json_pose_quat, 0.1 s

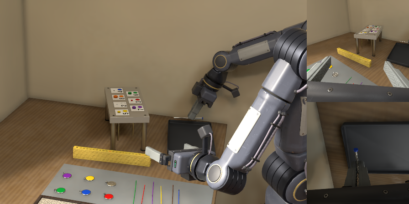R 565 14 52, 32 26 -91, -74 67 -7, 3. L 316 375 140, 97 -17 -17, -20 -97 -15, 110. Camera -488 1219 760, 66 -64 -39, -68 -73 6
{"right": {"position": [0.565, 0.014, 0.052], "rotation": [0.205, -0.405, 0.889, 0.053], "gripper": 0.003}, "left": {"position": [0.316, 0.375, 0.140], "rotation": [0.007, 0.754, -0.125, 0.645], "gripper": 0.110}}

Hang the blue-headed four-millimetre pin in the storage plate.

{"right": {"position": [0.578, 0.027, 0.090], "rotation": [0.231, -0.478, 0.847, 0.025], "gripper": 0.000}}
